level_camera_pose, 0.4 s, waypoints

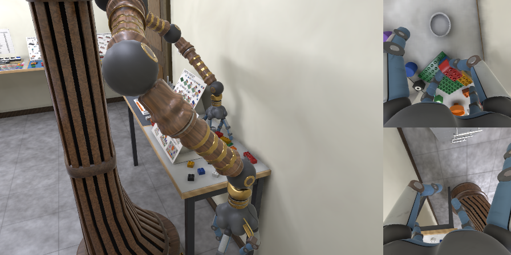R 135 746 636, 0 100 0, -85 0 52, 41, tips 0 -31 179, 146 0 157, 0 30 179, -145 0 159. L 152 819 1557, 2 100 -1, 71 -1 71, 24, tips 0 20 177, 116 0 176, 0 -23 177, -117 0 177. Base. Camera 864, 0 45 89, 100 0 0
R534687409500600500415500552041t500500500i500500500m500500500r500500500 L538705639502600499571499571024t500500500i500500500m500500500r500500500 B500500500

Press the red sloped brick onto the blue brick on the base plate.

R534686409500600500415500552042t500499500m501500500r498500499 L538705639502600499571499571011t500501500i500500499m500501500r499500500
